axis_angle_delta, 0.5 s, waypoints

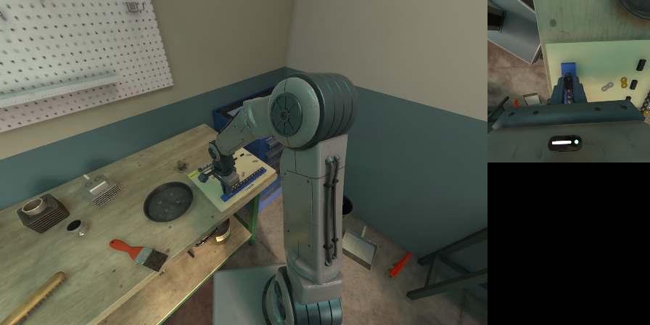R 445 163 62, 1 0 -100, 77 64 0, 14. Base. Camera 5 141 642, 71 -8 -70, -11 -99 0

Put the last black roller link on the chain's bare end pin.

position: 0.1 -0.3 -0.1; rotation: 0.01 -0.01 -1.00 3.0; gripper: 0.0
base: 0.0 0.0 0.0
